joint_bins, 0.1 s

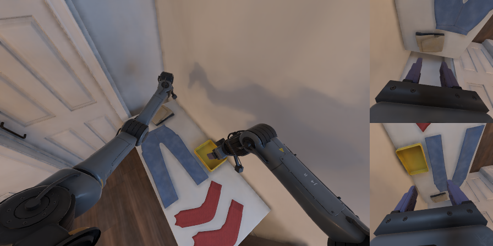R joints 84 6 -87 76 -70 -5 85, 528 100 425, 10 33 -94, -96 29 0, 75. L joints 54 27 -3 44 18 -86 36, 659 614 424, 12 39 -91, -95 30 0, 46. Torso joints 717. Base. Head 40 52. Camera 218 48 1013, 47 40 -79, 64 -77 0

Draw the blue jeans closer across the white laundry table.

126 128 129 127 128 127 127 203 128 128 128 127 127 130 129 124 121 128 128 128 128 128
